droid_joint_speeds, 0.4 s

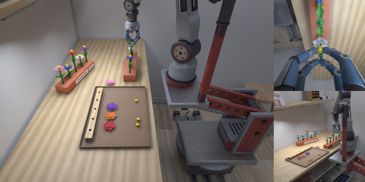R joints 39 6 130 -13 39 -26, 589 -281 167, -1 -18 -98, 100 -6 0, 12, tips 18 -12 146, 18 15 146, -18 6 146, -18 -7 146. Torso joints 358. Base. Camera 576 927 658, -1 -80 -60, -100 1 1

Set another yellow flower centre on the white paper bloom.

[-0.01, 0.06, 0.02, -0.03, -0.08, 0.04, 1.00, 0.000, 0.000, 0.000, 0.000, 0.000, 0.000, 0.000, 0.000, 0.000, 0.000, 0.000, 0.000, 0.000, 0.000, 0.000, 0.000]
